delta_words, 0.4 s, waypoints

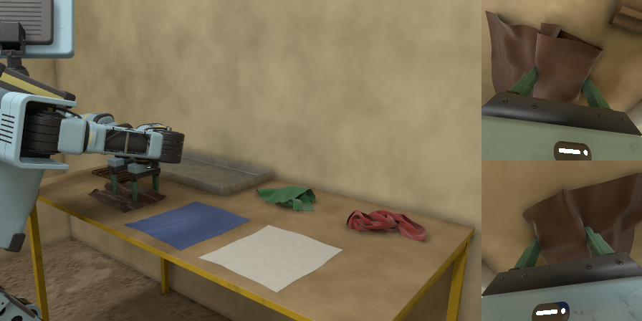R -344 551 1579, 0 100 0, -64 0 -77, 83. L -438 549 1656, 1 100 -1, 64 0 77, 83. Base. Camera 1366, 0 26 97, 100 -1 0

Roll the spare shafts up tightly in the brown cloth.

R left 2 near 2 tipaway 0 close 10 L left 2 down 1 near 3 tipaway 0 close 10
